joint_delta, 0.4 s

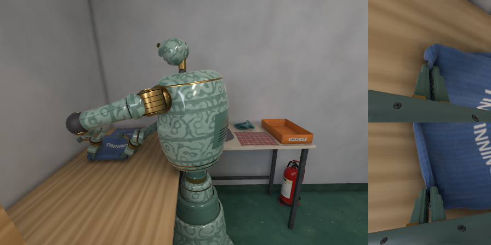R joints 55 -9 -94 80 34 -98 -91, 445 147 835, 69 13 -71, 48 -82 32, 6. L joints 82 39 -106 83 -143 53 86, 607 244 836, 50 -2 -87, 49 -82 30, 4. Torso joints 344. Base. Camera -433 750 1357, 53 -79 -31, -84 -54 -4

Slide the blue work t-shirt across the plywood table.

R487460501461503519504498 L502533486525493514483496 B500500500
